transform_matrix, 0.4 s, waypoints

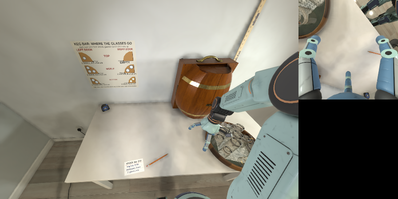R 335 -136 197, -8 5 -100, -21 98 7, 142, tips 0 -82 147, 71 41 147, -71 41 147. Base. Head -3 43. Camera 53 206 784, 73 -4 -68, -5 -100 0
matrix: -0.975 -0.205 -0.080 0.335 -0.210 0.976 0.055 -0.136 0.067 0.070 -0.995 0.197; gripper: 0.142; thumb: 0.000 -0.082 0.147; index: 0.071 0.041 0.147; middle: -0.071 0.041 0.147
base: 0.000 0.000 0.000
head: -0.050 0.749

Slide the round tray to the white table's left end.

matrix: -0.960 -0.267 -0.082 0.294 -0.272 0.961 0.055 -0.207 0.064 0.075 -0.995 0.148
